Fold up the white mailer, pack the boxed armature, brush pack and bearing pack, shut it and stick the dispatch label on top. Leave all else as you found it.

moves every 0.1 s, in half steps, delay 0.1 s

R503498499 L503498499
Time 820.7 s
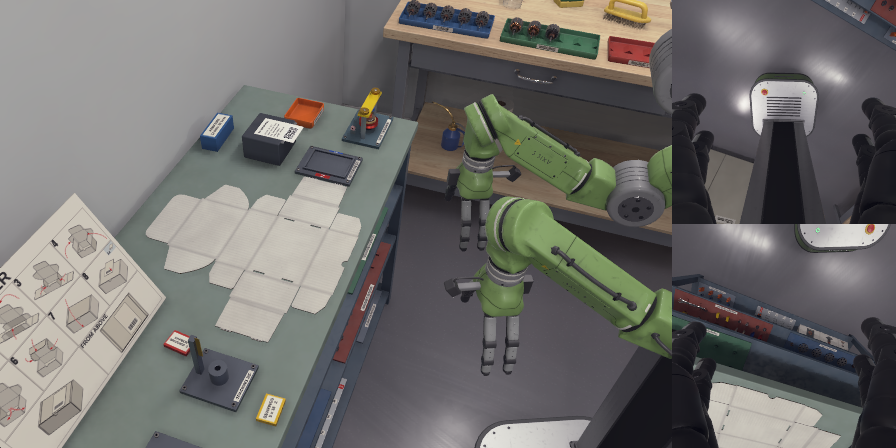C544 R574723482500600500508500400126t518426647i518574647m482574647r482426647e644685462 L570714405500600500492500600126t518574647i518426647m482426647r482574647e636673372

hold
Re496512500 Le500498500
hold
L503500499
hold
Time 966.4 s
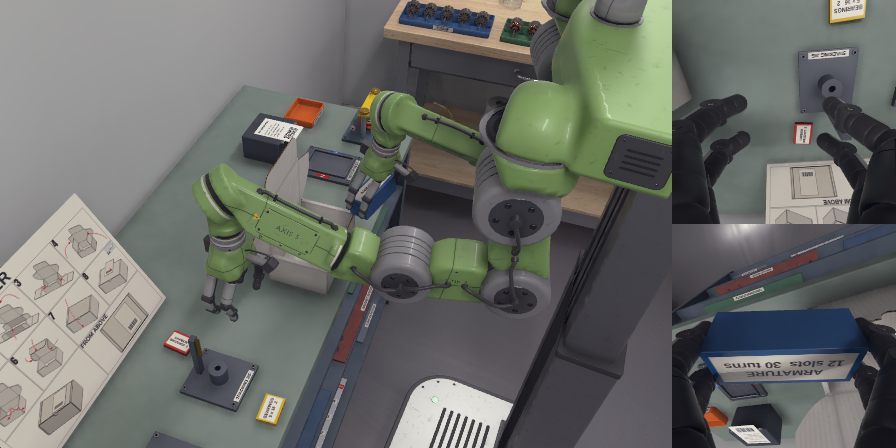C544 R526731509489598517441507419112t519435647i518564647m482564647r482436647e607690495 L460722428500600500457500409063t519540647i518461647m482461647r482539647e533681412

R416504449499474515500
R408502456499476515500
R405500462500476513500
R406498469500478513500
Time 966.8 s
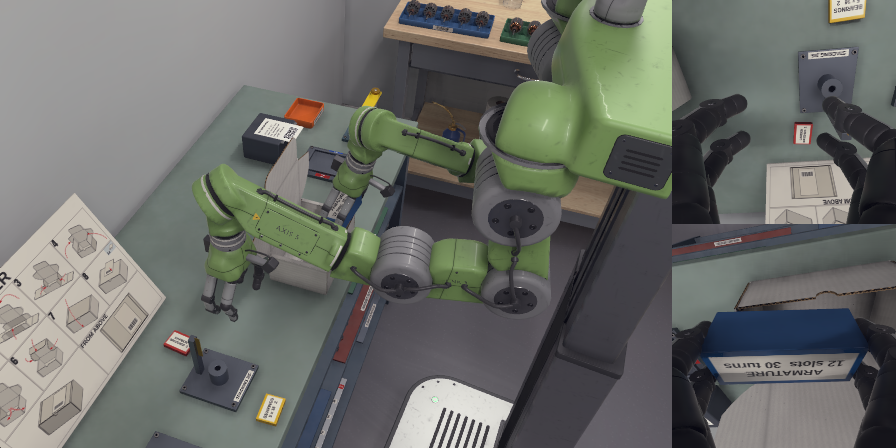C544 R507733499477596514457503410112t519435647i518563647m482564647r482436647e597693494 L460722428500600500458500409063t519540647i518461647m482461647r482539647e533681412

R414496475500480513500
R449496487500488509500
R485494495
hold
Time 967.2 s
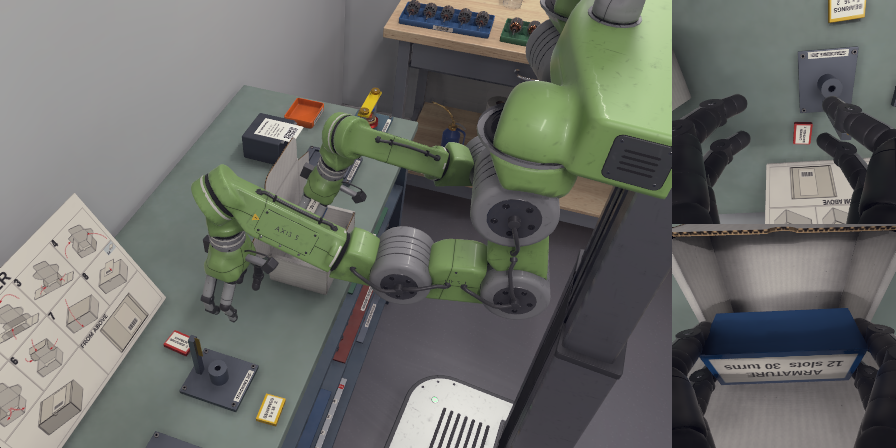C544 R491733494470595511468501405112t518434647i518563647m482563647r482436647e585694493 L460722428500600500457500409063t519540647i518461647m482461647r482539647e533681412

R505496503
R503498504499500502500
hold
R493502501e495490502
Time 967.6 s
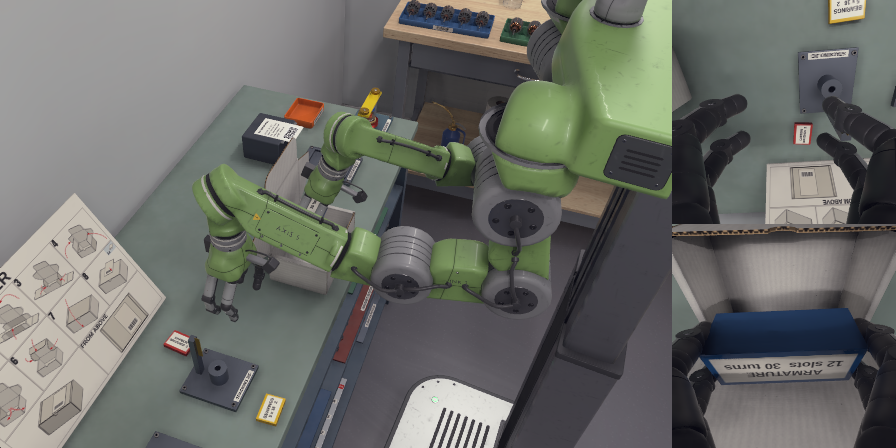C544 R492733494469595511468500405112t518434647i518563647m482563647r482436647e585694493 L460721428500600500458500409063t519540647i518461647m482461647r482539647e533681412

R479508503e482492500 Le500496500
R476522504
R485536504
R496552503
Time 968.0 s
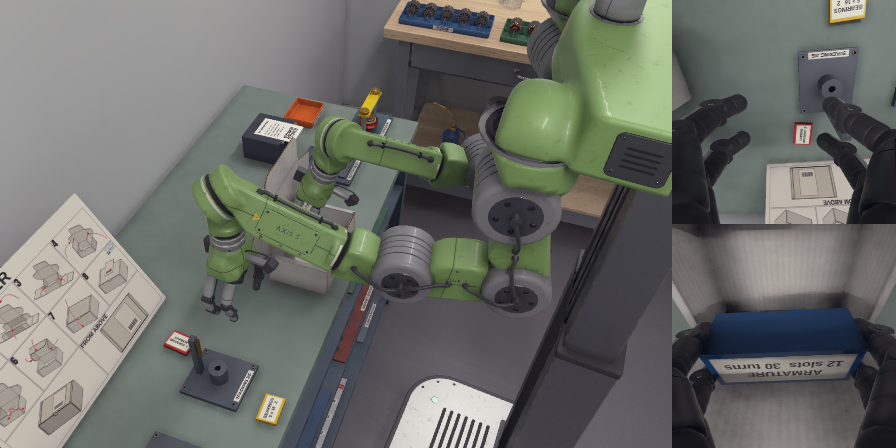C544 R487738495470595511467500405112t518434647i518563647m482563647r482436647e582694493 L460722428500600500458500409063t519540647i518461647m482461647r482539647e533680412

R503574499
R504576500
R504564500
R504546500
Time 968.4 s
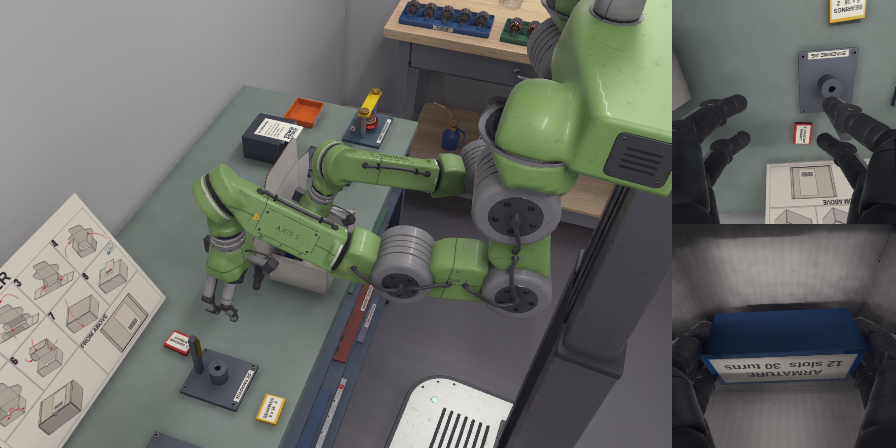C544 R487753495470595511467500405112t518434647i518563647m482563647r482436647e583698493 L460722428500600500458500409063t519540647i518461647m482461647r482539647e533680412

R504528500
R503512499t500510502i500478502m500478502r500521502
Rt500501500i500500501m500500501r500500501
Rt500499500i500501500m500501500r500499500
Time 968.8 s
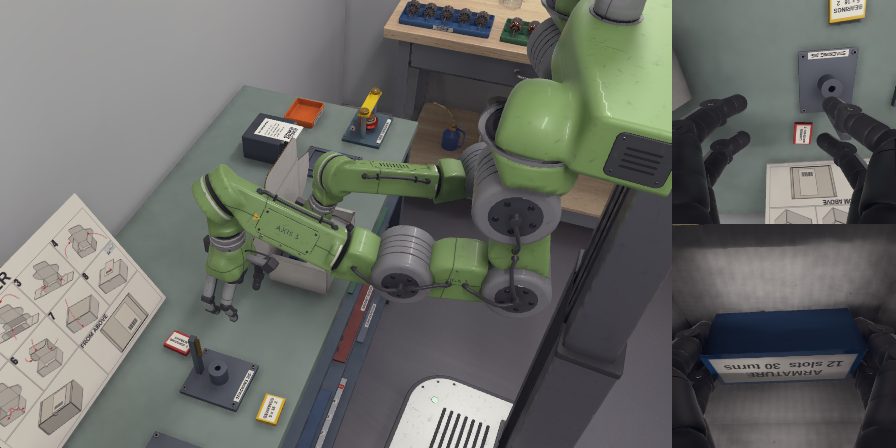C544 R487757495469595510468500405114t518433647i518564647m482564647r482435646e583699493 L460722428500600500458500409063t519540647i518461647m482461647r482539647e533680412

Rt500499500i500501500m500502500r500499500
R502500501t500498500i500501500m500501500r500499500
Rt500498500i500502500m500502500r500498500
Rt500492500i500510500m500508500r500492500
Rt500492499i500509500
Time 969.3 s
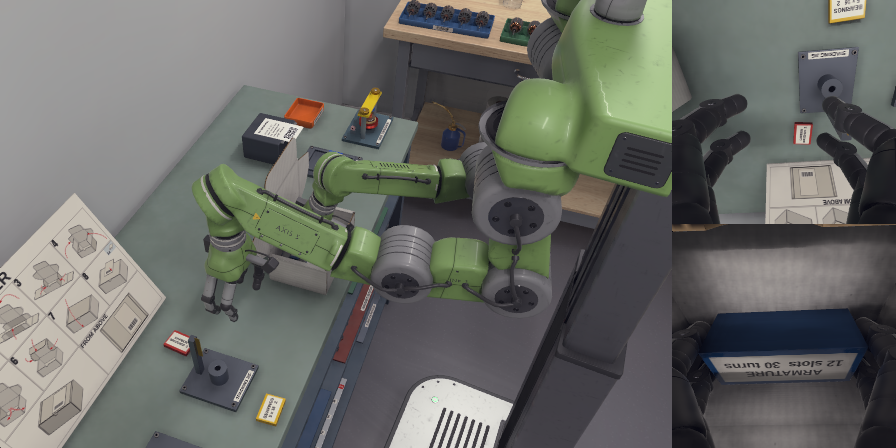C544 R487758495469595511467500405121t519430647i518567647m482568647r482432646e583699493 L460722428500600500458500409063t519540647i518461647m482461647r482539647e533680412

Ri500505500
Rt500498499
Rt500502500
hold
hold
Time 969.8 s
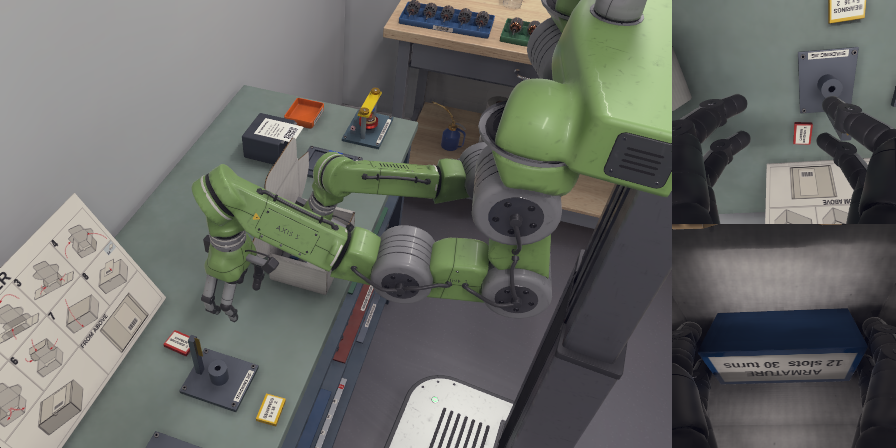C544 R487758495469595511468500405126t519425646i518575647m482575647r482425646e583699493 L460722428500600500458500409063t519540647i518461647m482461647r482539647e533680412

hold
hold
R504498502
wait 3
R504468502 L477516502
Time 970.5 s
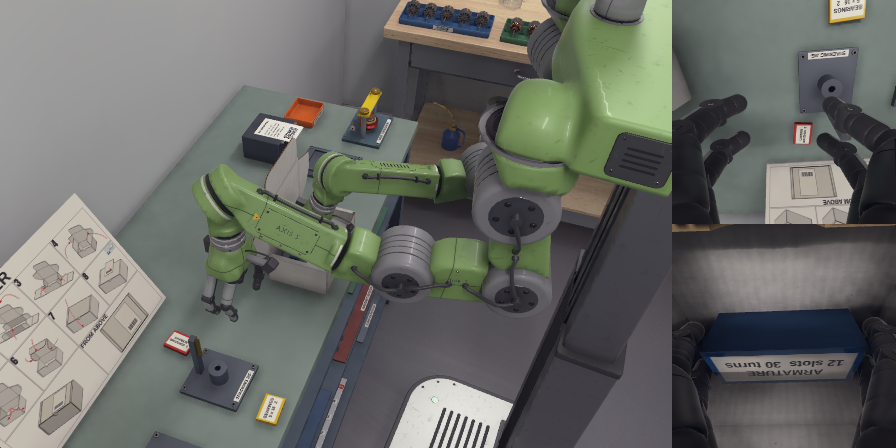C544 R487758495469595511468500405126t519425646i518575647m482575647r482425646e583699493 L460722428500600500458500409063t519540647i518461647m482461647r482539647e533680412

R504436502 L446534506
R504420502 L416540509
R504422502 L397540511
R503436499 L396544510
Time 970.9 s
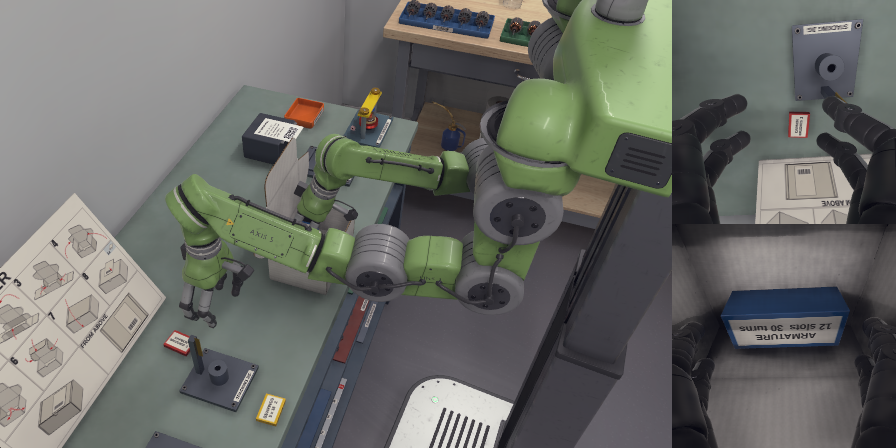C544 R487744495469594511468500405126t519425646i518575647m482575647r482425646e583697493 L447729429501600500458500409063t519540647i518461647m482461647r482539647e523681414

R504454500 L410552508
R504472500 L437560508
L463560504
L484538501
